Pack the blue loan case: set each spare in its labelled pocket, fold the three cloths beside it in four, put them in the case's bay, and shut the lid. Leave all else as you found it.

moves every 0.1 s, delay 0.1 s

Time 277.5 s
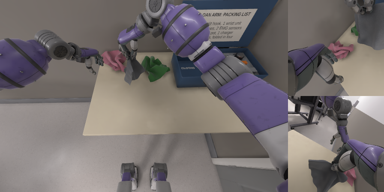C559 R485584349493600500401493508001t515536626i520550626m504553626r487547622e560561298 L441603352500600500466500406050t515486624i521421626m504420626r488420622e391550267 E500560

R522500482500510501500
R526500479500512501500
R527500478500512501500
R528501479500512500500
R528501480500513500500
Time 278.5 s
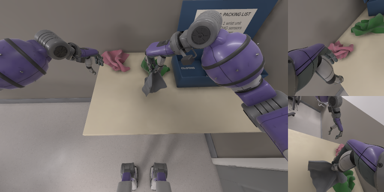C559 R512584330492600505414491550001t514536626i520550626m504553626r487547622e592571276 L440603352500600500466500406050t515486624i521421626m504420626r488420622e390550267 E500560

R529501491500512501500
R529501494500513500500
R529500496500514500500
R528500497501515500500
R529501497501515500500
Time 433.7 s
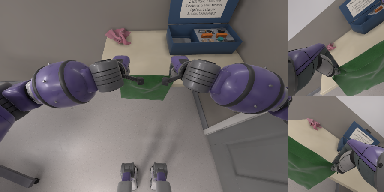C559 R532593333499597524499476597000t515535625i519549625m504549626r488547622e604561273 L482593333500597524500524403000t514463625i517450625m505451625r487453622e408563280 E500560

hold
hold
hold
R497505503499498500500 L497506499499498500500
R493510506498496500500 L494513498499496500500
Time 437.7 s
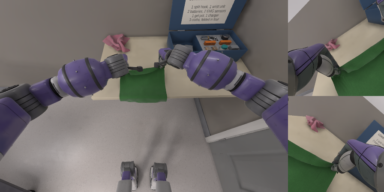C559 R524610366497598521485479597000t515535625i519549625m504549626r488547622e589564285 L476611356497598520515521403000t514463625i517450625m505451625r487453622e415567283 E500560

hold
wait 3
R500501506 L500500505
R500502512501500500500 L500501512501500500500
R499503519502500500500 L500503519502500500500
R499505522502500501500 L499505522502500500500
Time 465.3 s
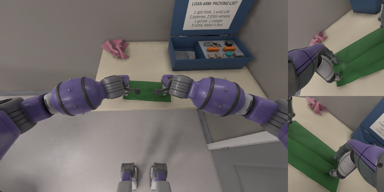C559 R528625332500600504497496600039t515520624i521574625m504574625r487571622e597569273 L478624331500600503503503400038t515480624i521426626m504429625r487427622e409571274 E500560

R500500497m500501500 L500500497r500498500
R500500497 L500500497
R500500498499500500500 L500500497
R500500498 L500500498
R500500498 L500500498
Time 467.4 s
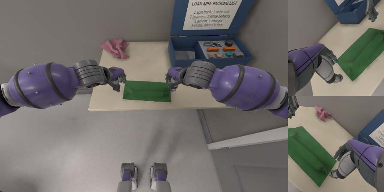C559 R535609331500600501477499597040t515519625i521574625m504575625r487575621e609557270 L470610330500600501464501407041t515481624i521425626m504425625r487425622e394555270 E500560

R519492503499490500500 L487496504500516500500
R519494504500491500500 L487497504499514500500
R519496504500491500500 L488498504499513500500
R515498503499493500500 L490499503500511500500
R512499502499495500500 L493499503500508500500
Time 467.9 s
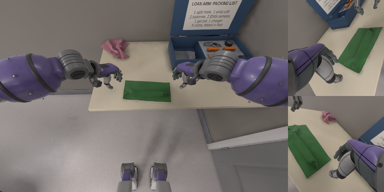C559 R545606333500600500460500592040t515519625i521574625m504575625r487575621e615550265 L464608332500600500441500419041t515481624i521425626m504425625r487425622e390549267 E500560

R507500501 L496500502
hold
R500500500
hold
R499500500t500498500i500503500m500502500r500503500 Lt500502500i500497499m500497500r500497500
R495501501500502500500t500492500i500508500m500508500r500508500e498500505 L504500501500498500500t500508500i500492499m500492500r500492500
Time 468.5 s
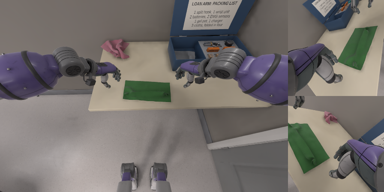C559 R547606333500600500457500590041t515519625i521575625m504575625r487575621e616549264 L463608333500600500437500423042t515482624i521425626m504425625r487424622e390549267 E500560

R490501502500504500500t500489500i500511500m500511500r500511500 L508500503500495500500t500513500i500487500m500487500r500487500e505502507
R485502504500507500500 L512501505500491500500t501515500i500485500m500485500r500485500
R482503505500509500500 L515501507501489500500
R479506505500511500500 L517504506500487500500
R479507505501512500500 L516505506500487500500t500502500
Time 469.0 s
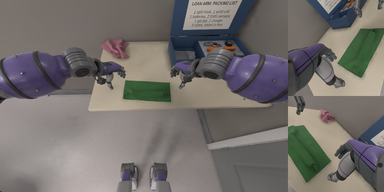C559 R539607335500600500470500595062t515508625i521586625m504586625r487586621e610553270 L469609335500600500450500413075t515498624i521408625m504408625r487407622e395552272 E500560

R481509504500512500500 L515507506500487500500
R483510504500512500500 L515507505500486500500
R485511504500511500500 L513508505500486500500
R487513502500511500500 L511510504500486500500
R489514502500511499500 L509510503501486501500
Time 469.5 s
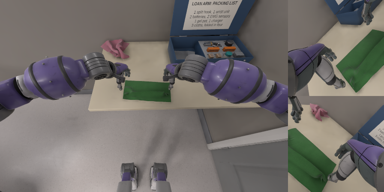C559 R530613337500600500491500600063t515508625i521586625m504586625r487586621e600562276 L476613338501600500474500403076t515499624i521408625m504408625r487407622e403560277 E500560

R492514502500511499500 L508511502500487501500
R494515501500510500500 L506512501500488500500
R497516500501507500500 L504514501500489500500e511509503
R498518500501504500500 L503518500500493500500
R499518500500501500500e496504499 L502519500
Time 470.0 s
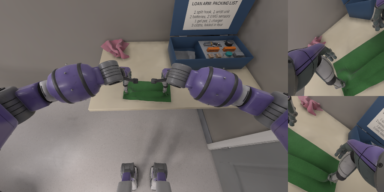C559 R528621338500600500506500600063t515508625i521586625m504586625r487586621e594569277 L479620339500600500494500400076t515499624i521408625m504408625r487407622e410566279 E500560

R499516499 L501518500
R499512500 L500515500
L500508500
R500502500
L500500500
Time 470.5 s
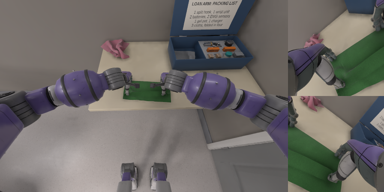C559 R527627338500600500506500600063t515508625i521586625m504586625r487586621e593570277 L479627339500600500494500400076t515499624i521408625m504408625r487407622e411569278 E500560

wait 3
R500501500 L500501500
R500502500 L500502500
R500503500 L500503500
R500503500 L500503500
R500503500 L500503500
hold
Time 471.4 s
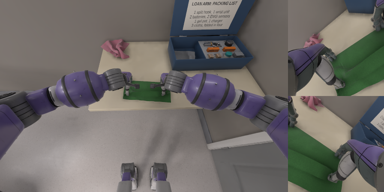C559 R527628338500600500506500600063t515508624i521586625m504586625r487586621e592570277 L479627339500600500494500400076t515499624i521408625m504408625r487407622e412569278 E500560

R500503500
hold
L500502499
hold
Rt501498500i500502500m500503500r500503500 Lt500502501i500498501m500498501r500498500
R500503498t501491500i500508500m501510500r500508500 L500503499t500508500i500493500m500492501r500493500
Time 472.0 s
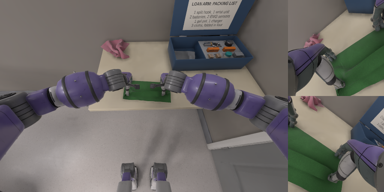C559 R527628338500600500506500600063t515508624i521586625m504586625r487587621e592570277 L479628339500600500494500400077t515499624i521407625m504407625r487407622e412569278 E500560

R500503497t501483499i500511500m501518500r500513500 L500503498t500512499i500491500m500488500r500491500
R500503496t501479497i500513500m501521499r500513500 L499503497t500511498m500487500
R500503496t501482496m500518498r500508500 L499503497t500508498m500489500
R501502497t500489497m500513499 L499502497m500492500
R501502497t500496498 L499502497t501500500m500496500
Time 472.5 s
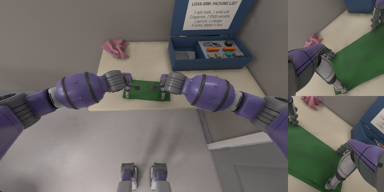C559 R527628336500600500506500600096t516485621i521602625m505610624r487602621e593571276 L479628337500600501494501400096t515512623i521398625m504393625r487398622e411570277 E500560

R500502497t499504502m499498501 L499502497t500497501m500499500
R500502496t499507503m499492501 L500502497t500496501m500502500
R500502496t500507503i499499501m500490501 L500502498t500497501m499504500
R500503496t500506502i499498501m500492501 Lm499505501
R500503496t500503501i499496501m500497501r500499500 L500503499m499506501
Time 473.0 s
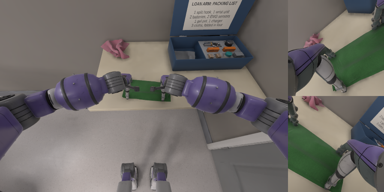C559 R527628335500600500506500600096t515490624i521603625m504604625r487602621e593571275 L479628337500600501494501400096t515509624i521398625m504393624r487398622e411570277 E500560

R500503496t500509502i500492501m500497500r500494500 Lm500506501
Rt500514503i500489502m500495501 Lm500507501
R500503499t500511502i500492501r500495500 Lm500507501
Rt500507501r500497500 Lm500507501
Rt500502501i500498500 Lm500507501
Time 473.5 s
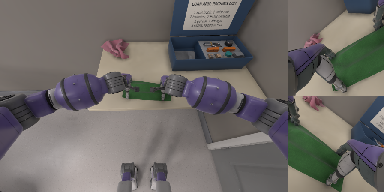C559 R527628334500600500506500600083t515498626i521594627m504599626r487595621e594571275 L479628337500600501494501400096t515509624i521398625m504397625r487398622e411570277 E500560

Rt500499500i500500499m500500499r500498500 Lt500499500
Rt500499500r500498500
Rt500498499i500501499
hold
Rr500499500
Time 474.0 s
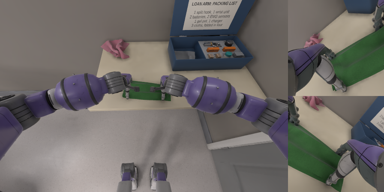C559 R527628334500600500506500600084t515497625i521594625m504598625r487593621e593571275 L479628337500600501494501400094t515508624i521398625m504399625r487398622e411570277 E500560

Ri500499500m500499500r500498500 Li500501500m500506501
R500500499t500505501i500496501m500497501 L499498499t500492500i500507500m500508500r500505500
R500496499t501512502i500492501m500495501 L499489499498501500500t500487500i500512500m500513500r500511500
R501489500t501518501i500490500m500494500r500499500 L499481500499503500500t500487500i500511500m500512500r500511500
R501482501501499500500i500492500 L499476501499504500500t500488500i500511500m500512500r500511500
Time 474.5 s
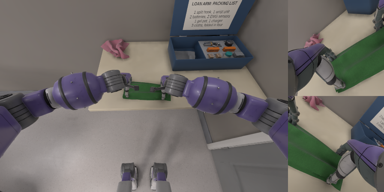C559 R527626333500600500506500600069t515506626i521587626m504594626r487591621e594570275 L479623336500600500492500400071t515496624i521409625m504411625r487407622e409568277 E500560

R501481501500498500500t500510500i500494500m500496500r500497500 L498480501499508500500t500486500i500512500m500512500r500511500
R503482501500498500500t500508499i500493500m500494500r500494500 L497486501500514500500t500487500i500511500m500512500r500511500
R504483501500497500500t499490498i500499499m500497500r500497500 L496490501500516500500t500496500i500510500m500505500r500512500
R503490500500497500500t500494498i500496499m500494500r500494500 L497495500500510500500t500498500i500505500m500504500r500505500
R501497500t500500499i500495500m500490500r500490500 Lt500501500i500501500m500501500r500504500
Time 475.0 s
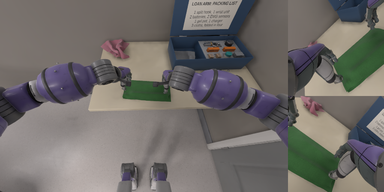C559 R529617334500600500502500600058t515510625i521580625m504587625r487586621e597567276 L478616337500600499473499404044t515484624i521425626m504424625r487423622e404562277 E500560

Rt500508500i500495500m500488500r500489500 Lt500493499i500503499m500503499
R500500500t500503500i500498500m500499500r500494500 L500500500t500498500i500501500m500501500
Rt500510499i500494499m500499499r500497500 Lt500496500i500504500m500501500
Rt500501500i500499500m500497500 Lt501492499i500506499m500503500
Rt500502500i500499500m500498500 Lt500501500i500499500m500499500
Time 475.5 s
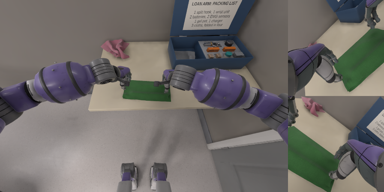C559 R529617334500600500501500600040t515520624i521572625m504578625r487575621e597567276 L478616337500600499472499404035t515478624i521429625m504427625r487425622e404562277 E500560

Rt500507499i500497500m500496500
R501499500500499500500t500502500i500499500m500497500r500498500 L500500500500502500500t499499501i500502501m500504501r500506499
R504498500500498500500t500503500i500499500m500498500 L499500500500505500500t500497500i500502500m500501500
R508495500500497500500t500506499i500497499m500497499 L499499500500508500500t500499500i500501500m500501500r500502500
R512493500500495500500t500499500i500501500m499500500 L499499501500511500500t501500500i500501500m500501500r500502500
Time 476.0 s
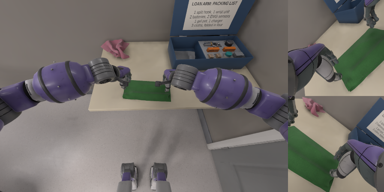C559 R530616334500600500499500600034t515524624i521571625m504574625r488573621e599565275 L477616336500600500466499406033t515476624i521429625m504428625r487430621e403561276 E500560

R515492500500493500500m500498500 L499499501500514500500t500494499i500505499m500503499
R517492499500493500500 L499498501500516500500t500499500i500502500m500501500
R517491499500493500500 L498499500500517500500t500498500i500502500m500501500
R517491500500492500500 L498499500500517500500t500494499i500504500m500502500
R517492500500492500500 L499499500500517499500t500501500i501500500m500499500
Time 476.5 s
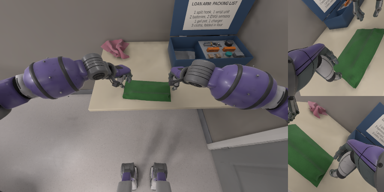C559 R539612334500600500485500599035t515522624i521572625m504572625r488573621e608559270 L477615337499600500441499420027t515473624i521433625m504430625r487431621e400557276 E500560

R518493500500493500500 L500500500500517499500t500495499i500503499m500502500
R518494500500493500500 L500500501500517500500t500503501i500497500m500501500
R518494500499492500500 L499500501500517500500e500490506
R518494500499492500500 L500500500500517500500
R518494500500492500500 L500500500500517500500
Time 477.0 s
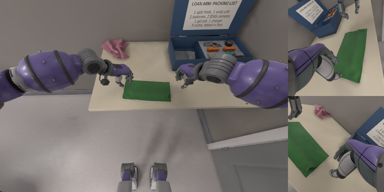C559 R549608333500600500471500596035t515522624i521572625m504572625r488573621e615551264 L476615337500600500419500442027t515474624i521432625m504432625r487431621e399552278 E500560

R519495500500492500500 L500500500500518500500t500501500
R519495500500492500500 L500501500500517500500
R518495501500492501500 L501503500500517500500
R518496501500492501500 L501504500500517500500
R519496500500491500500 L501505500500518500500
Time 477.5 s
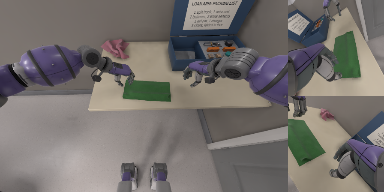C559 R558605334500600500457500590035t515522624i521572625m504572625r488573621e620545258 L477616337500600500404500470028t515475624i521431625m504432625r487431621e402552281 E500560

R519496500500491500500 L501506500500517500500
R519497500500492500500 L502506500500517500500
R518497500500493500500 L502506500500516500500
R515498500500493500500 L502506500500513500500
R512498500500495500500 L501505500500510500500e508500506
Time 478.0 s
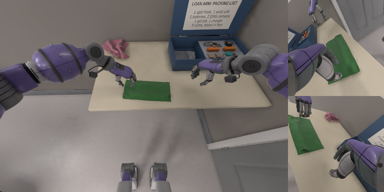C559 R568603334500600500444500583035t515522624i521572625m504572625r488573621e623540254 L478619337500600500400500500028t515475624i521431625m504432625r487431621e408555285 E500560

R508499500500497500500 L500503500500507500500
hold
hold
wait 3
L500500501
hold
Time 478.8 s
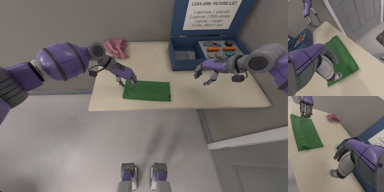C559 R570603334500600500442500582035t515522624i521572625m504572625r488573621e623540253 L478620337500600500400500506028t515475624i521431625m504432625r487431621e410555286 E500560

L500500501
hold
hold
L500507500
L501513500
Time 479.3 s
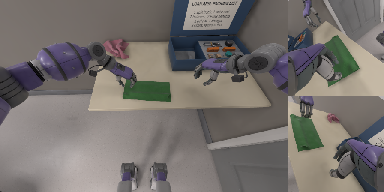C559 R570603334500600500442500582035t515522624i521572625m504572625r488573621e623540253 L478621337500600500400500506028t515475624i521431625m504432625r487431621e410556286 E500560

L501516500
L502514500
L501509500
L500503500
hold
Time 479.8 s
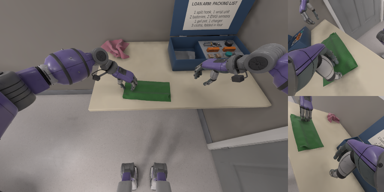C559 R570603334500600500442500582035t515522624i521572625m504572625r488573621e623540253 L478627337500600500400500506028t515475624i521431625m504432625r487431621e412558286 E500560

L500500500
hold
L500501500
L500503500
L500504500
L500504500
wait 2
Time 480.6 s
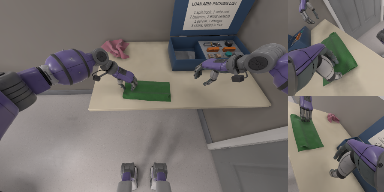C559 R570603334500600500442500582035t515522624i521572625m504572625r488573621e623540253 L478628338500600500400500506028t516475624i521431625m504432625r487431621e412559286 E500560

hold
Lt499496500i500504500m500504500r500505500
hold
Li500504500m500504500r500505500
Lt500496500i500504500m500504500r500505500
Lt500496500i500504500m500504500r500505500
Lt500496500i500504500m500504500r500505500
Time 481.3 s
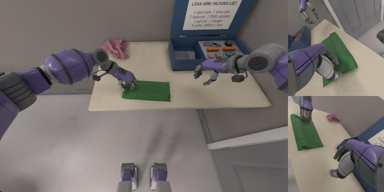C559 R570603334500600500442500582035t515522624i521572625m504572625r488573621e623540253 L478628338500600500400500506019t515471624i521436625m504437625r487438621e412559286 E500560

Lt500495500i500505500m500504500r500505500
Lt500495500i500505500m500504500r500505500
Lt500499500i500506500m500504500r500505500
Li500507499m500504500r500505500
L500503499i500507499m500504500r500505500
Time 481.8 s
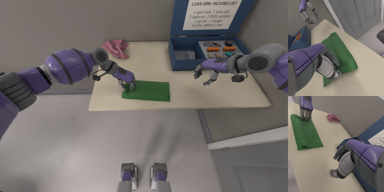C559 R570603334500600500442500582035t515522624i521572625m504572625r488573621e623540253 L478627338500600500400500505012t515470625i521441626m504443625r487445622e412559286 E500560

Li500508499m500505500r500505500
Lm500505500r500505500
L500504499i500505500m500505500
Li500505499m500506500
Lt501495499i500502499m500501499
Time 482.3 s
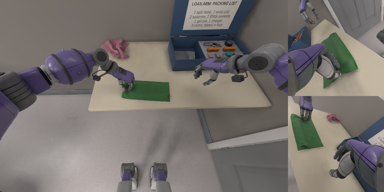C559 R570603334500600500442500582035t515522624i521572625m504572625r488573621e623540253 L478627338500600500400500506006t514471625i521449626m504449626r487452622e412559286 E500560

Lt501488497i499504498m500502498
L498504500t502481495i499507497m500504497
Lt502478494i499510497m500505498
Lt502485495
L500503499m500503499
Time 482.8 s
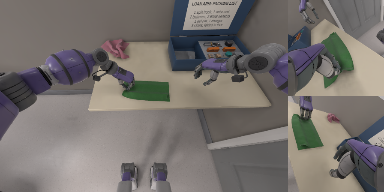C559 R570603334500600500442500582035t515522624i521572625m504572625r488573621e623540253 L478628338500600500400500506000t514460623i521453625m504453624r487453622e412559286 E500560

Lt503487495i499508496
L500504499
Lm501503499
L500504499
hold
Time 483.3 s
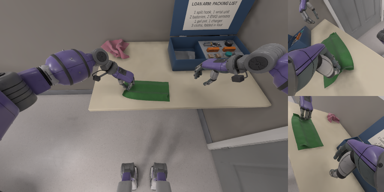C559 R570603334500600500442500582035t515522624i521572625m504572625r488573621e623540253 L478628338500600500400500505000t514460623i521453624m504454624r487453622e412559286 E500560

hold
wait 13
L500498500t502490496i499505498m500498500r500498500
L500495499500501500500t502503500i500491502m499489502r500489501
L500493499t501519502i501480502m499471504r498474501
L500493499500500499500t500525502i501476501m500472502r499474500
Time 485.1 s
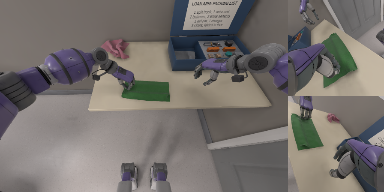C559 R570603334500600500442500582035t515522624i521572625m504572625r488573621e623540253 L478626337500600500400500506005t515464623i521445626m504443626r487442623e412558286 E500560

L501493499500500498500t500520502i500482500m500481500r501482499
L502494499500500498500t500510500i500487499m500492498r502491499
L502497499500500498500
L501499500
Li500499500
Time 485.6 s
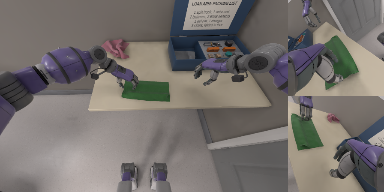C559 R570603334500600500442500582035t515522624i521572625m504572625r488573621e623540253 L479624337503600500400503506046t515484624i521423625m504423625r488422622e411558285 E500560

hold
L500500500
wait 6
L502504500
L503508499
L504510499
L503510499
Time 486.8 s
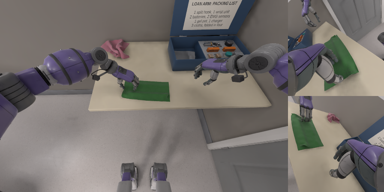C559 R570603334500600500442500582035t515522624i521572625m504572625r488573621e623540253 L480626337503600500400503506046t515484624i521423626m504423625r488422622e412559285 E500560

L503506500
L501502500
Lt500499500
hold
hold
Lt500498500
L500503500
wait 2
L500504499
